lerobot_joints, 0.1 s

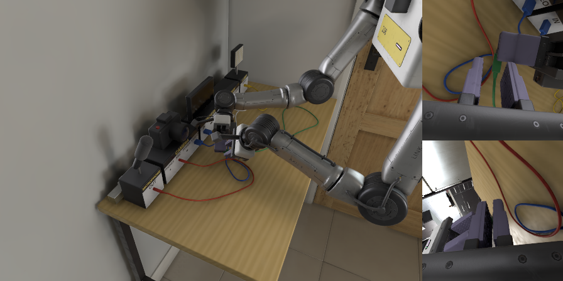R joints 25 -12 -10 61 54 -79 3, 527 84 864, -4 87 -49, 4 -49 -87, 6. L joints 6 13 -21 108 22 -69 35, 487 113 887, 52 -38 -77, 3 -89 46, 26. Torso joints 532. Base. Camera 413 824 1493, 15 -77 -62, -98 -17 -2
{"right_j1.pos": 24.9, "right_j2.pos": -12.0, "right_j3.pos": -9.9, "right_j4.pos": 61.1, "right_j5.pos": 54.2, "right_j6.pos": -78.9, "right_j7.pos": 2.7, "right_grip.pos": 7, "left_j1.pos": 5.6, "left_j2.pos": 12.8, "left_j3.pos": -21.1, "left_j4.pos": 108.0, "left_j5.pos": 22.3, "left_j6.pos": -68.8, "left_j7.pos": 34.6, "left_grip.pos": 28, "t1.pos": 531.8, "forward.pos": 0.0, "left.pos": 0.0, "turn_left.pos": 0.0}

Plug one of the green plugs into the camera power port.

{"right_j1.pos": 25.4, "right_j2.pos": -12.2, "right_j3.pos": -9.5, "right_j4.pos": 60.2, "right_j5.pos": 54.5, "right_j6.pos": -78.7, "right_j7.pos": 3.1, "right_grip.pos": 0, "left_j1.pos": 4.9, "left_j2.pos": 11.3, "left_j3.pos": -21.8, "left_j4.pos": 106.6, "left_j5.pos": 21.1, "left_j6.pos": -67.0, "left_j7.pos": 35.1, "left_grip.pos": 28, "t1.pos": 531.8, "forward.pos": -0.1, "left.pos": 0.0, "turn_left.pos": 0.0}
